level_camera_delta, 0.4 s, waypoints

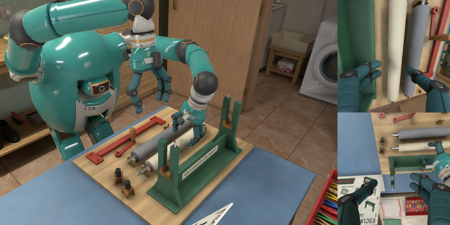R -36 355 625, 12 99 -11, 66 1 75, 70, tips 0 -44 145, 12 43 147, -12 43 147. L 67 572 777, -22 95 20, -72 -30 62, 54, tips 0 36 146, 12 -35 146, -12 -35 146. Base. Camera 671, 1 53 85, 100 -3 0

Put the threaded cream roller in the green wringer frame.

R500500500500500500501t500500500i500500500m500500500 L481557510500500500501t500500500i500500500m500500500
